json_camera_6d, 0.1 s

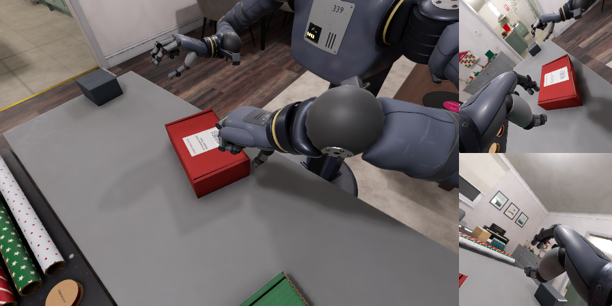R -187 -246 664, -74 65 14, -49 -39 -78, 46, tips 15 16 124, 24 77 126, 6 78 125, -10 40 66, -21 39 59. L 26 -6 440, -13 52 85, 73 63 -27, 51, tips 15 -14 125, 24 -80 126, 6 -81 126, -10 -40 66, -21 -39 60. Base. Camera 526, -5 -66 -75
{"right": {"position": [-0.187, -0.246, 0.664], "rotation": [0.458, 0.653, -0.604, -0.486, -0.385, -0.785], "gripper": 0.046, "thumb": [0.015, 0.016, 0.124], "index": [0.024, 0.077, 0.126], "middle": [0.006, 0.078, 0.125], "ring": [-0.010, 0.040, 0.066], "little": [-0.021, 0.039, 0.059]}, "left": {"position": [0.026, -0.006, 0.440], "rotation": [0.675, -0.578, 0.458, 0.726, 0.632, -0.272], "gripper": 0.051, "thumb": [0.015, -0.014, 0.125], "index": [0.024, -0.080, 0.126], "middle": [0.006, -0.081, 0.126], "ring": [-0.010, -0.040, 0.066], "little": [-0.021, -0.039, 0.060]}, "base": [0.000, 0.000, 0.000]}

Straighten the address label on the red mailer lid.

{"right": {"position": [-0.200, -0.261, 0.661], "rotation": [0.457, 0.653, -0.604, -0.486, -0.385, -0.785], "gripper": 0.047, "thumb": [0.015, 0.016, 0.124], "index": [0.024, 0.078, 0.126], "middle": [0.006, 0.078, 0.125], "ring": [-0.010, 0.040, 0.066], "little": [-0.021, 0.039, 0.060]}, "left": {"position": [0.026, -0.006, 0.440], "rotation": [0.675, -0.578, 0.458, 0.726, 0.632, -0.271], "gripper": 0.052, "thumb": [0.015, -0.014, 0.125], "index": [0.024, -0.080, 0.126], "middle": [0.006, -0.081, 0.126], "ring": [-0.010, -0.040, 0.066], "little": [-0.021, -0.039, 0.060]}, "base": [0.000, 0.000, 0.000]}
